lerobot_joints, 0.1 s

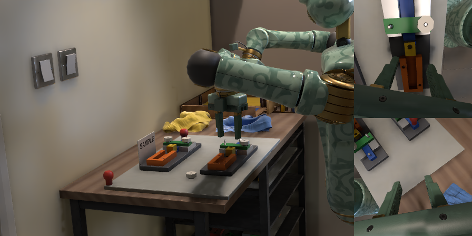R joints 129 74 -106 107 -84 79 -59, 513 -298 1019, 25 52 -82, 91 -42 1, 42. L joints 120 17 -99 105 -105 99 -51, 441 19 953, -1 0 -100, -96 28 1, 51. Torso joints 231. Base. Camera -116 1630 1394, 40 -89 -22, -92 -40 -7
{"right_j1.pos": 128.7, "right_j2.pos": 74.0, "right_j3.pos": -106.0, "right_j4.pos": 106.6, "right_j5.pos": -83.6, "right_j6.pos": 79.2, "right_j7.pos": -58.6, "right_grip.pos": 38, "left_j1.pos": 119.6, "left_j2.pos": 16.6, "left_j3.pos": -99.1, "left_j4.pos": 104.9, "left_j5.pos": -105.0, "left_j6.pos": 98.6, "left_j7.pos": -50.7, "left_grip.pos": 47, "t1.pos": 231.5, "forward.pos": 0.0, "left.pos": 0.0, "turn_left.pos": 0.0}

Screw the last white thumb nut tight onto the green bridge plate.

{"right_j1.pos": 128.7, "right_j2.pos": 74.0, "right_j3.pos": -106.0, "right_j4.pos": 106.5, "right_j5.pos": -83.6, "right_j6.pos": 79.3, "right_j7.pos": -58.7, "right_grip.pos": 38, "left_j1.pos": 118.8, "left_j2.pos": 20.5, "left_j3.pos": -98.8, "left_j4.pos": 105.9, "left_j5.pos": -106.8, "left_j6.pos": 100.1, "left_j7.pos": -32.5, "left_grip.pos": 47, "t1.pos": 231.5, "forward.pos": -0.1, "left.pos": 0.0, "turn_left.pos": 0.0}
